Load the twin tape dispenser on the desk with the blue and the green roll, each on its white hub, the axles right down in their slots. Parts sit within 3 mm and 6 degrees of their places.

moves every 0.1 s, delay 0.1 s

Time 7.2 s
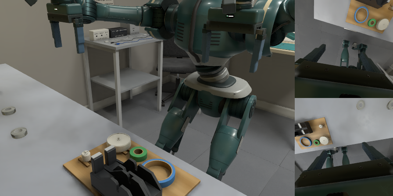C524 R442543432500600500425499566110e441520499 L550543389500600499425501566110e625479390

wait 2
L503499498500499500500
L506499495499498500500
L511498491499496500500
L515497488498494501500e516502506
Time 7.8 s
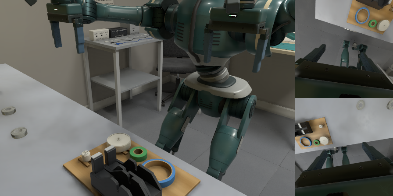C524 R442543432500600500425499566110e441520499 L552543388500600499423501564110e626480390

L519497486498493501500e520503508
L522497486498492501500e523506508
L526499485499491501500e526510508
L528500484499490501500e528513508
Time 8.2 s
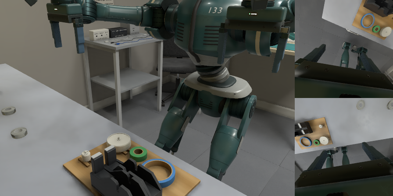C524 R442543432500600500425500566110e441520499 L560541382499600496417501555110e634482393

L530502486500490502500e529517509
L531504488501490502500e530521508
L530508490502491503500e529525507
L527511493503492503500e526528506
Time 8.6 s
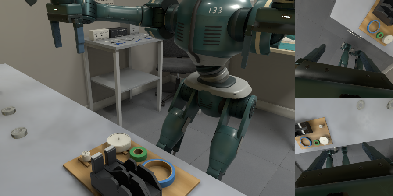C524 R442543432500600500425500566110e441520499 L573542376496600497410498543110e646489396

L523514496503493503500e523532504
L519517499504494502500e519535501
L513519501505497503500e515537498
L507520504505499503500e510539495
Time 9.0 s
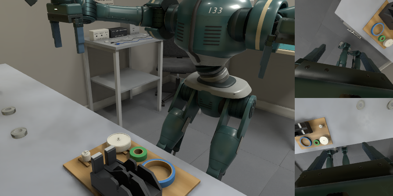C524 R442543432500600500425500566110e441520499 L582549375491600502406491534110e657503397

L501521507505501502500e503538491
L496521508504503502500e498537489
L491519509504505501500e492536486
L486517511503507501500e487533483
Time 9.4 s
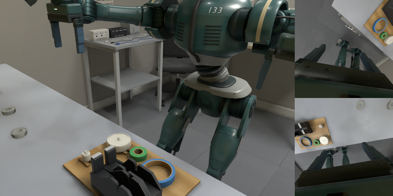C524 R442543432500600500425499566110e441520499 L582558377487599509408485535110e659519394

Re501500500 L483516511502508500500e483530482
Re501500500 L481512511500510499500e480524482
L481508511499511499500e477518481
L481507511498511498500e477513482
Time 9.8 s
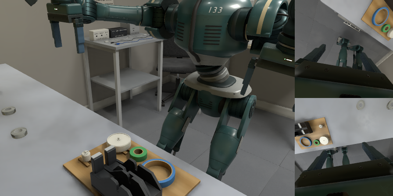C524 R442543432500600500425499566110e441520499 L574563382489599512413485547110e652531387

L482505510497510498500e475510483
L483503508496510497500e476504484
L485502507495509497500e477502486
L487500506495508497500e478500487
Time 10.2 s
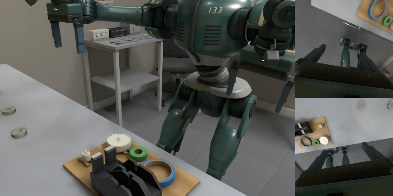C524 R442543432500600500425499566110e441520499 L568565385494599510419489558110e642536380

L489500505495507498500e481498490
L491499504496507498500e484497492
L493499503497505498500e487496494
L495500502497504498500e489497495
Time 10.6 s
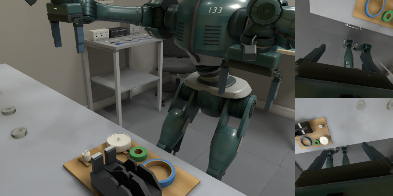C524 R442543432500600500425499566110e441519499 L563565388499600502427497568110e634535375

L496500501
L498499501499501500500
hold
hold
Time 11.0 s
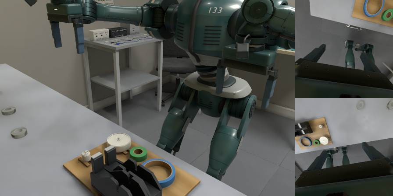C524 R442543432500600500425499566110e441520499 L561565388500600500428500570110e631534374

hold
B502502503
B508509510
B514517519
B518521524
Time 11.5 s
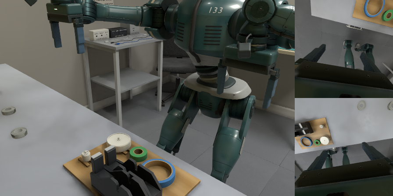C524 R442543429500600500424500565110e441520496 L562565387500600500428500569110e632534373

B516519522
B510512513
hold
hold
